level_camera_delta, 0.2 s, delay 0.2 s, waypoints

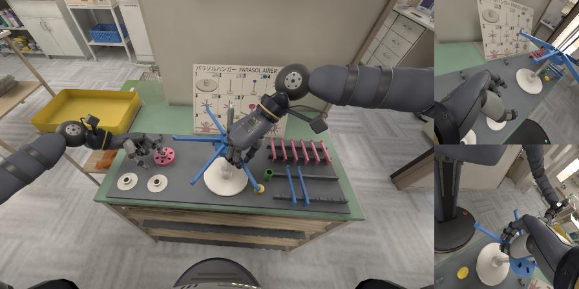R 68 398 267, -2 100 -3, -89 -3 -45, 11, tips 15 34 125, 24 60 125, 7 59 126, -10 43 56, -22 42 51. L -209 485 335, 67 60 -44, -43 -17 -89, 38, tips 15 -10 124, 15 -83 126, 6 -44 74, -10 -40 66, -21 -39 60. Base. Head 0 51. Camera 629, 0 78 63, 100 0 0

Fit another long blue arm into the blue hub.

R500482500500500500519t500490500i500509500m500510500r500498505l500498504 L500499499500500500501t500500500i500500500m500500499r500499499l500500499 B500500500
